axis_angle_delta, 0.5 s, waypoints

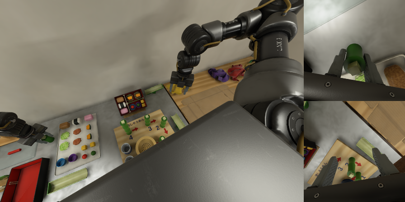R 381 -359 252, 0 0 -100, -68 -74 0, 72. L 594 472 32, 0 0 -100, 71 -71 0, 35. Base. Camera 113 -35 711, 50 -28 -82, -49 -87 0

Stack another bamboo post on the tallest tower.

right position: 0.0 0.0 0.0
left position: -0.3 -0.6 3.8; rotation: 0.48 -0.69 0.54 0.1; gripper: 2.4
base: 0.0 0.0 0.0
